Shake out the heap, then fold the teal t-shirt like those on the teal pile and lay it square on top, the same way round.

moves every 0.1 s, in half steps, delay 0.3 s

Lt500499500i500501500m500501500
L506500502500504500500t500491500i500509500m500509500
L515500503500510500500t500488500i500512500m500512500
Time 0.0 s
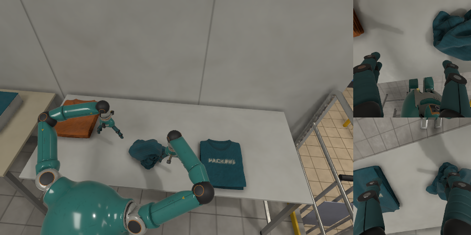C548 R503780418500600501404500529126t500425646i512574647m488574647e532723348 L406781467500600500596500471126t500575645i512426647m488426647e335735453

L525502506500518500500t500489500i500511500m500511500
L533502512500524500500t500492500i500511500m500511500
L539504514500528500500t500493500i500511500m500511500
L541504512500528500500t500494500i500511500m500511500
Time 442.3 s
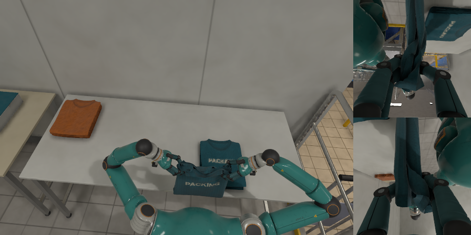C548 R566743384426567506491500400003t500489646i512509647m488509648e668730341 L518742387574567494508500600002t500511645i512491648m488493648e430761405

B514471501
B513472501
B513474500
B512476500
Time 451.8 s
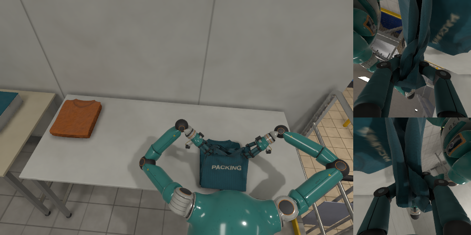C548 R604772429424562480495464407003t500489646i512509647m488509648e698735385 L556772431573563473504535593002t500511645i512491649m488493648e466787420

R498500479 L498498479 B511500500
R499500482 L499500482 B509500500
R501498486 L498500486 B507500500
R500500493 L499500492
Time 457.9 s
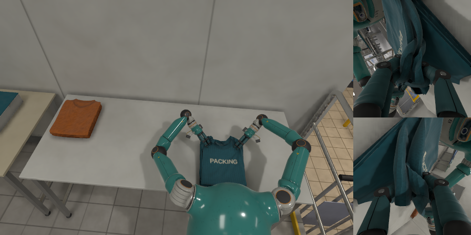C548 R607802462435560453474424440003t500489646i512509647m488509648e675749423 L557802464559560446480576562001t500510645i512490649m488493648e483789437

R501512508494504495500 L501510508494496505500
R503512507494504495500 L501510508495496506500
R503512507494504495500 L501512508495496506500
R501510508494504495500 L501512508495496504500
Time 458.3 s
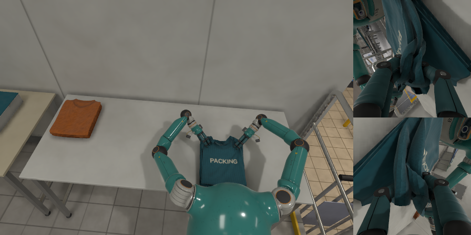C548 R607804463436559452471423444003t500489646i512509647m488509648e673750425 L557804465559559445477578559001t500510645i512490649m488493648e484789437

R501510508494502495500 L501510508495496504500
R501510508495504494500 L501510508494496505500
R501510508495504494500 L501512508494496505500
R501510508494504495500 L501512508494496505500
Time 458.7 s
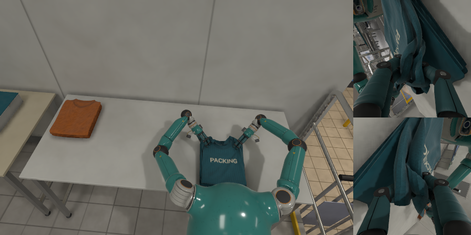C548 R607806464436559451467421448003t500489646i512509647m488509648e671752426 L558806467559559445472579555001t500510645i512490649m488493648e485789438

R501512508492504497500 L500510510494496505500
R501512508492504497500 L500510507494496505500
R501512508492504497500 L501512508492496504500
R501510508494506495500 L501512508493496503500
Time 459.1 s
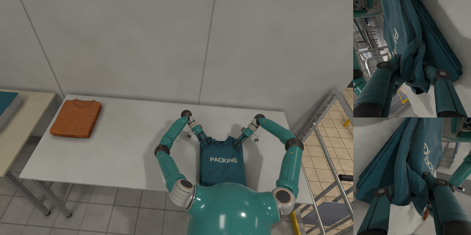C548 R608809466437559450462420454003t500489646i512509647m488509648e668754428 L558809469558559443467580550001t500510645i512490649m488493648e488789439

R501508508495504496500 L500508507495496504500
R500506507497502498500 L500506507496496502500
hold
R500500500498502499500
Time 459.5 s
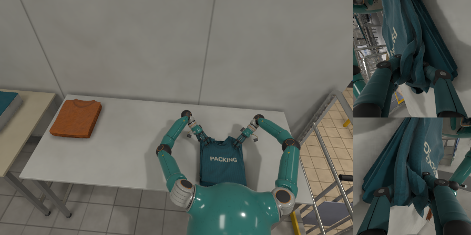C548 R608811468437558449458419459003t500489646i512509647m488509648e665757430 L558811471558557442464582545001t500510645i512490649m488493648e490789440

hold
hold
hold
hold
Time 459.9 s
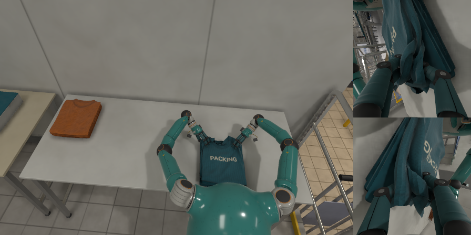C548 R608812469436558449457418461003t500489646i512509647m488509648e665757430 L558812472558557442463582543001t500510645i512490649m488493648e491789440

R502500501
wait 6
R499498504499498502500t500530482i500476487m500474485 L500498503499500502500t500471483i500527485m500524486
R500494507t500516490i500488493m500487492 L499494504500500503500t500484491i500514491m500511492
Rt500495498i500507498m500507497 Lt500506499i500494497m500491498e498486503
Rt500482500i500518499m500518499 Lt500518500i500483498m500481499
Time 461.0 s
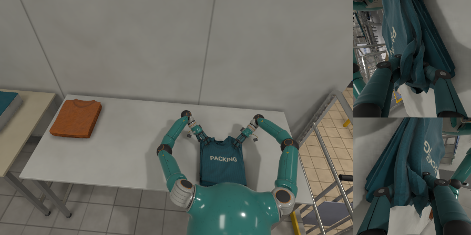C548 R608812469436558449458418461003t500489646i512509647m488509648e664758430 L558812472558557442463582543001t500510645i512490649m488493648e491789440

Rt500480501i500519500m500520500 Lt500521501i500481499m500479500
Rt500482501i500516500 Lt500517501
Rt500494500i500506500m500506500 Lt500506500i500493500m500493500
Ri500501500 Li500499500m500499500
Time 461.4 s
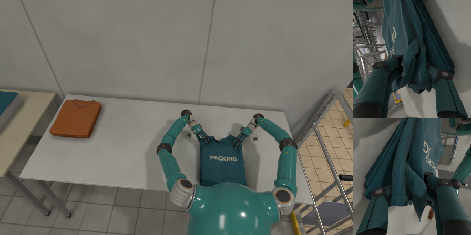C548 R608811470436557448458418461014t500484644i512515646m488515646e663758430 L558811472558558442462582543013t500516644i512485646m488486646e490787440

Rt500502500m500499500 Lt500498500
Rt500502500
Ri500499500
hold
hold
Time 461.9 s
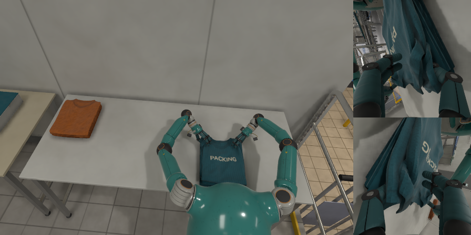C548 R608811470436557448458418461040t500471645i512528646m488528647e663758430 L558811472558558442462582543040t500529645i512472646m488472647e490787440

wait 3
R504502501 L496500502
R509502501 L492502504
R515502503502502501500 L486502505
R518502503 L484502505
R520502502 L483502507
R519500504501500498500 L483502507
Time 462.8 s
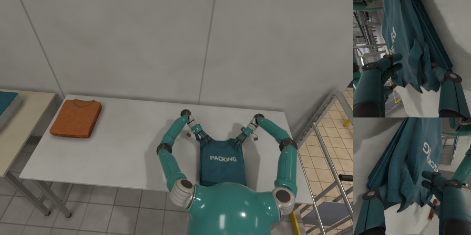C548 R610811470436557449458418461040t500471645i512528646m488528647e664758430 L556811473558558442462582543040t500529645i512472646m488472647e490787440

R518498503 L481500506e492486501
R518498503 L481500506e489482502
R519500504 L481500506502500501500
R519502504501500498500 L484500505
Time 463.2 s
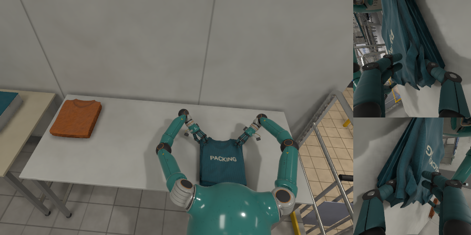C548 R614811471436558449458418460040t500471645i512528646m488528647e665758430 L552812474558558442462582543040t500529645i512472646m488472647e489785440

R519500501 L482498504
R520498502 L482500504
R519500504501500498500 L481500506502500501500
R518500503 L481500506
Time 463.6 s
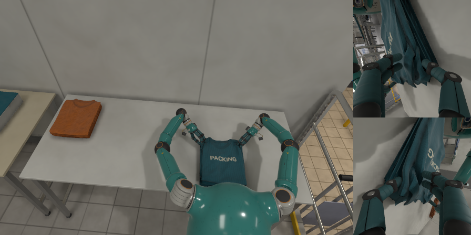C548 R618812471436558450457419460040t500471645i512528646m488528647e665759429 L549811475557558443461581544040t500529645i512472646m488472647e487783440

R519500501 L482500504e492486501
R520500502 L482502504e492482501
R519500504501500498500 L481500506502500501500e493488500
R518500503 L480500503
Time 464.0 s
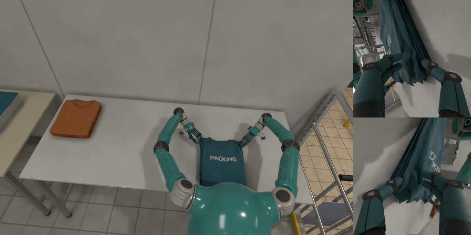C548 R623812472437559450457419460040t500471645i512528646m488528647e666759429 L544812476557559443461581544040t500529645i512472646m488472647e486781440

R516500502 L484500501
R512500501 L489500502
R506500502 L493500503
hold
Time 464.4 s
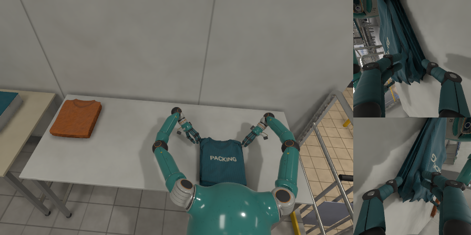C548 R626812473437560450456420459040t500471645i512528646m488528647e666760429 L541812477557560443461580545040t500529645i512472646m488472647e484780440

hold
hold
R504488495505496496500t500491500i500509500m500509500 L498488499505504504500t500509500i500491500m500492500
R506474492509492494500t500483500i500517500m500517500 L496474499511508505500t500517500i500483500m500483500
R511460488513488492500t500476500i500524500m500524500 L493460500515512506500t500524500i500476500m500476500e492456504
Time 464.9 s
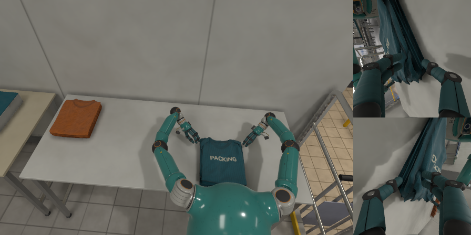C548 R627812473437560450456420459040t500471645i512528646m488528647e666760429 L539812478557560443461580545040t500529645i512472646m488472647e484780440

R512456484516486492500t500476500i500527500m500527500 L491456496517516507500t500524500i500473500m500473500e489448502
R510452483517486490500t500473500i500528500m500526500e521438478 L492452494520518507500t500528500i500472500m500472500e489446502
R509456481517486490500t500478500i500522500m500520500 L493456493520518507500t500521501i500477500m500478500e490452500
R506456482517484490500t500487500i500514499m500514499 L494456491520516507500t500514500i500486499m500486499e488456496
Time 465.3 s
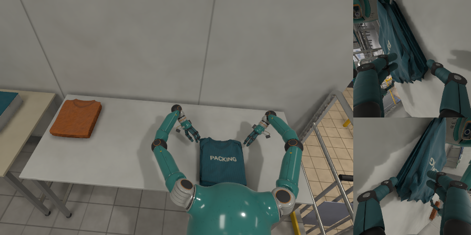C548 R629807471443565451455425452069t500456646i512542647m488542647e669754427 L538807478552565445461576553069t500544646i512457647m488457647e483775440

R503460482517484490500t500494500 L495460489519516509500t500507499e489456495
R499462482517484490500t500496499 L498462486519516509500t500504499e491458496
R497464480517486490500t500498500m500501500 L499464484520516507500t500502499e489460495
R494466478517486490500t500499500 L500466480520518507500e487460491
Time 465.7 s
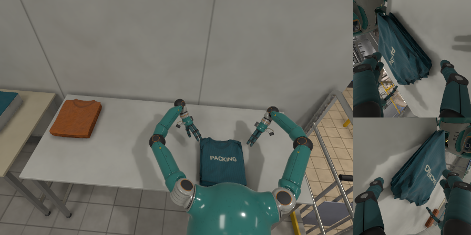C548 R631796467455577455457437436126t500427646i512573647m488572647e675739421 L536796476540577450465563570126t500573646i512427647m488427647e480761440

R495468476517484490500 L502468477520518507500e487462488
R493470475517484490500 L504470474518516506500
R492472474517486490500 L506472472517516507500
R491474471517486490500 L505474469519516509500
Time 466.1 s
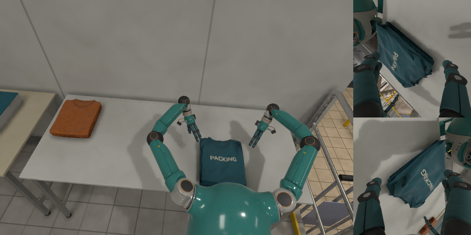C548 R630788462466586462460450423126t500425646i512573647m488574647e678730415 L536788472529586458472550582126t500575645i512426647m488426647e477753437

R491472471517484490500 L506470468520518507500
R492474470517484490500 L507474466520518507500
R490476470517486490500 L507476466519516509500
R488476469517486490500 L510476465517516507500
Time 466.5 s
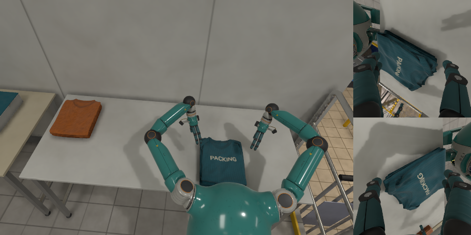C548 R629782457477593471466464413126t500425646i512574647m488574647e680724409 L537782466519593468481536591126t500575645i512426647m488426647e474748435

R485478467517484490500 L513478465518516506500
R481480464517484490500 L514480463520516507500e500468490
R480480463517486490500 L517480460519518509500e503462490
R478480462517486490500 L519480457517518507500e506466492
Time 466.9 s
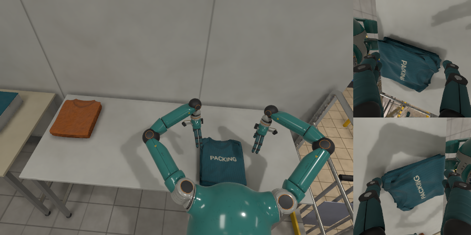C548 R627778451486597480473477406126t500425646i512574647m488574647e682720404 L538778459511597478490523597126t500575645i512426647m488426647e473744434

R475480462517484490500e501490491 L519480457518516506500
R479488468511486491500e500502500 L517488463515512506500
R485492477509492494500 L514492473511510505500
R491494489505496496500 L508496486
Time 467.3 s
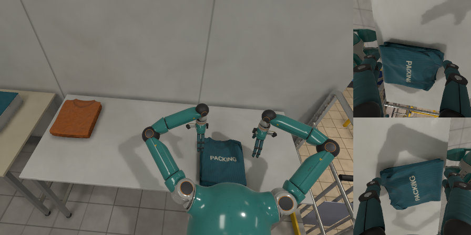C548 R623773443495600493483492402126t500425646i512574647m488574647e683716400 L542773451503600492502508600126t500575645i512426647m488426647e474737432

hold
L500500500
hold
R498502499t500504500i500496500m500496500 L498500499501500498500
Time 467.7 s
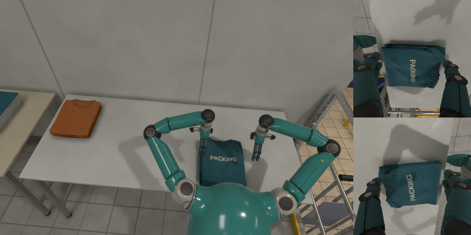C548 R619771438501600501490501401126t500425646i512574647m488574647e683715399 L545771445499600501509500600126t500575645i512426647m488426647e475734432

R486504495t500512500i500488500m500488500 L490500497501500496500
R471506492i500488500 L478502496499500492500
R457510488t500510499i500489499m500490499 L465508494498500486500
R448516487t500507499i500489499m500490499 L456514493497502483500
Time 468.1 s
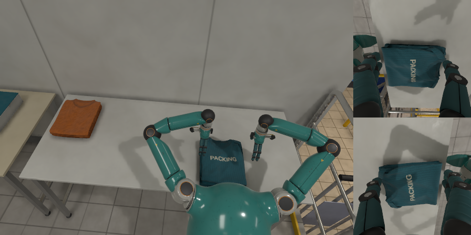C548 R619771438501600500490500401126t500427646i512571647m488571647e682715400 L544771445500600501509499600126t500575645i512426647m488426647e474734431

R446518486t500506500i500488500m500489500 L456516493499502482500
R449520488t500506500i500487500m500488500 L460520491499500482500
R451522489t500507500i500487500m500487500 L461522489499500482500
R452524488t500508500i500487500m500488500 L461524492497500483500
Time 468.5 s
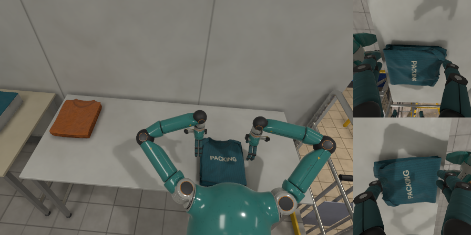C548 R609774435501600500490500401098t500440646i512555646m488556646e675713405 L537773444511599499510500600126t500575645i512426647m488426647e461738422

R454526489500500503500t500508500i500488500m500488500 L466526493497500483500
R457528491t500509500i500488500m500488500 L469530492499500482500
R460528491t500509500i500488500m500488500 L470530490497500480500
R460530491t500509500i500488500m500488500 L471532489497500480500
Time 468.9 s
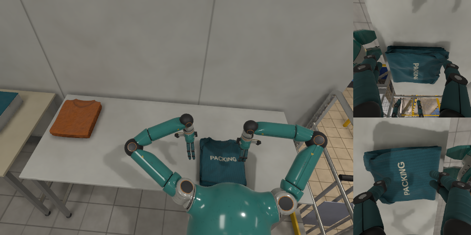C548 R598779432501600500490500400076t500448646i512540646m488542646e667712410 L529778441524597498510500600126t500575645i512426647m488426647e449741409

R461534492t500509500i500495500m500490500 L474538491498500479500
R466536493t500512500i500495500m500495500 L474544491498500476500
R468540494500498500500t500512500m500496500e463502517 L477548491498500476500
R468542494t500512500e461504519 L479550492498500479500
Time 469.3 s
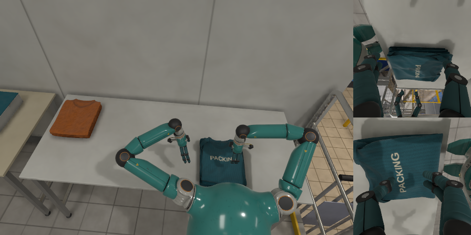C548 R590785430500600500490500401054t500458646i512528646m488530647e661713414 L523784439536593497510500600126t500575645i512426647m488426647e443741398

R469544495t500506498i500494499m500493499 L480556490498500479500
R474546496t500503500i500499500m500499500 L481560491498500479500
R478540496t500507498i500495499m500495499 L486552492499500482500
R484530498t500516496i500490497m500490497 L490538493499500484500
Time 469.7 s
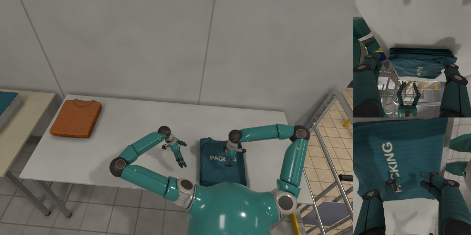C548 R582793429500600500491500400036t500471646i512524646m488524647e653714418 L519794437552585495510500600126t500575645i512426647m488426647e440739385

R491516499t500501501i500502501m500502501 L495520496
Rm500505501
Ri500507502
hold
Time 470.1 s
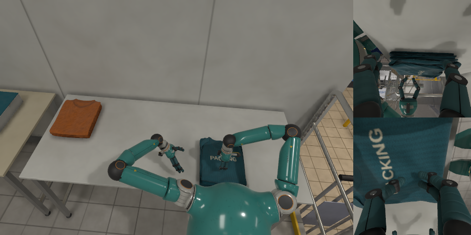C548 R577802428500600499491499400016t500483643i512516645m488516645e646718423 L516806435564576494510500600126t500575645i512426647m488426647e439738380

Rt500499500
R500504500
R502506501
R503508500
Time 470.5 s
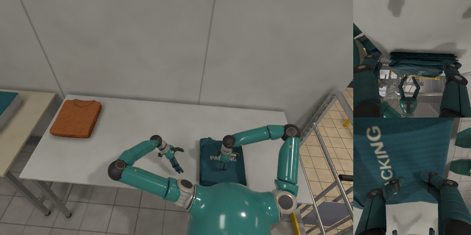C548 R577802428500600500491500400029t500476646i512522647m488522646e646718423 L516806436564576494510500600126t500575645i512426647m488426647e439738380

R501510498
R500512500
R500512500
R500512500
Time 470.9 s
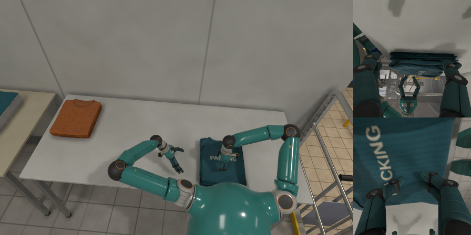C548 R577804428500600500491500400029t500476646i512523647m488523647e647718423 L516806436564576494510500599126t500575645i512426647m488426647e439738380

R500512500
R500512500
R500510500
R500510500
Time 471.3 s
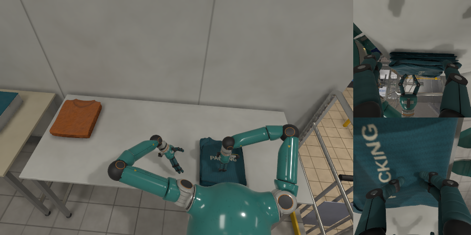C548 R577807428500600500491500400029t500476646i512523647m488523647e646720424 L516806436564576494510500599126t500575645i512426647m488426647e439738380

R501512498
R501512498
R500510500
R500510500
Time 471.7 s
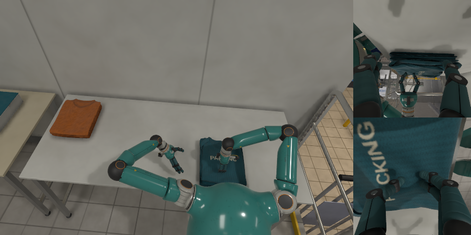C548 R577809428500600500491500400029t500476646i512523647m488523647e645721425 L516806436564576494510500599126t500575645i512426647m488426647e439738380

R500512500
R500512500
R500512500
R500510500
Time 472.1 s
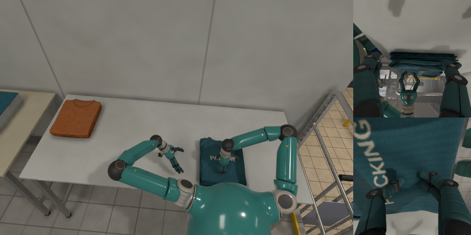C548 R577811428500600500491500400029t500476646i512523647m488523647e645722426 L516806436564576494510500599126t500575645i512426647m488426647e439738380

R500510500
R502512501
R502512501
R500512500
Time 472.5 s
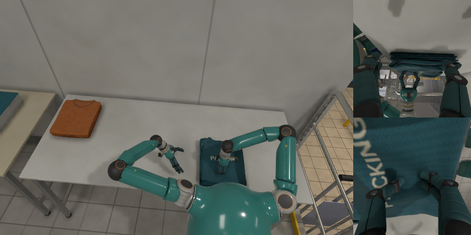C548 R577814428500600499491499400029t500476646i512523647m488523646e644723426 L516806436564576494510500599126t500575645i512426647m488426647e439738380

R500514500
R500500500t500499500
Rm500501501
hold
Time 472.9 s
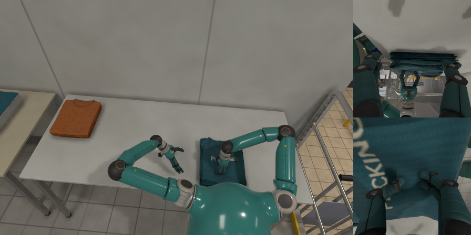C548 R577816428499600500491500400029t500477646i512523647m488523646e644724427 L516806435564576494510500599126t500575645i512426647m488426647e439738380

hold
hold
Rt500499500
hold
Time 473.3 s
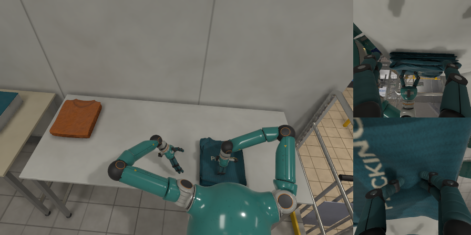C548 R577815428500600500491500400029t500476645i512523647m488523646e644724427 L516806436564576494510500599126t500575645i512426647m488426647e439738381

R501498498i500501500m500501501
R501492498
R502482501
R502474501
R503470500
R501470498m500500499
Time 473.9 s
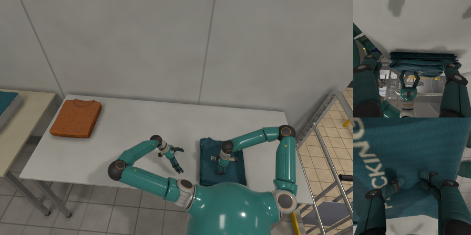C548 R577813428500600499491499400031t500476645i512523647m488523647e645723426 L516806436564576494510500599126t500575645i512426647m488426647e439738380

R502470501
R502470501
R500470500501500498500
R501470498
